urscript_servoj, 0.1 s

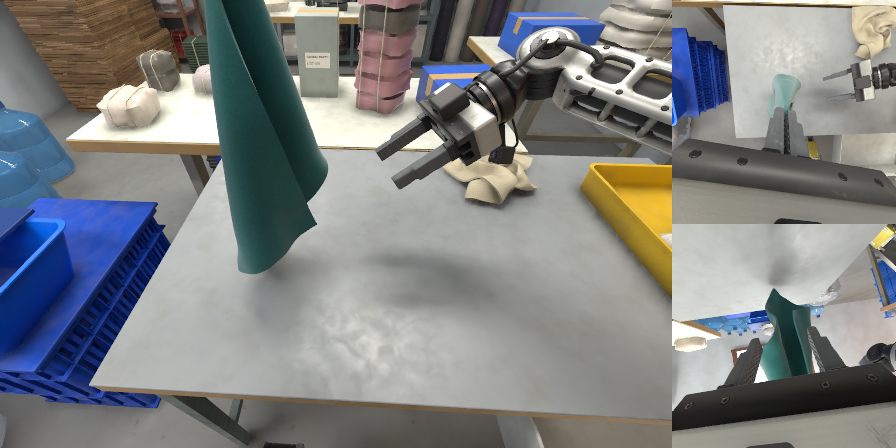R joints 85 41 -82 84 -42 71 -70, 466 -59 931, -22 80 -55, -97 -26 1, 60. L joints 139 24 -92 73 -62 107 -140, 434 111 1202, 28 -6 -96, -23 -97 -1, 3. Torso joints 289. Base. Head 3 46. Camera 120 4 1163, 70 4 -72, 5 -100 0
servoj([1.4843, 0.7196, -1.4241, 1.4629, -0.7398, 1.2368, -1.2213]) # right
rq_move(117) # right
servoj([2.4233, 0.4223, -1.6040, 1.2678, -1.0800, 1.8608, -2.4403]) # left
rq_move(247) # left
set_torso([0.289])
set_base([0.000, 0.000, 0.0000])
set_head([0.0513, 0.8000])

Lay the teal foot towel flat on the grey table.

servoj([1.4704, 0.7084, -1.4213, 1.4475, -0.7345, 1.2457, -1.2473]) # right
servoj([2.4167, 0.4294, -1.6008, 1.2625, -1.0582, 1.8656, -2.5364]) # left
rq_move(248) # left
set_torso([0.291])
set_head([0.0488, 0.7995])
